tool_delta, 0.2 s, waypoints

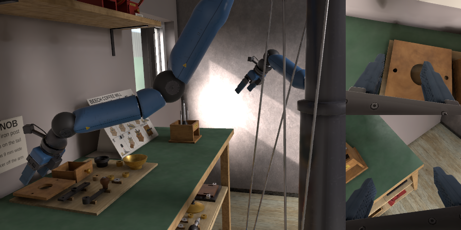R 360 178 1593, -47 71 53, 74 0 67, 94. L -456 335 913, -62 74 24, 37 0 93, 59. Base. Camera 1219, -1 18 98, 100 6 0

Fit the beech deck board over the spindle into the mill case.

R500500500 L500501501500500500500 B500500500
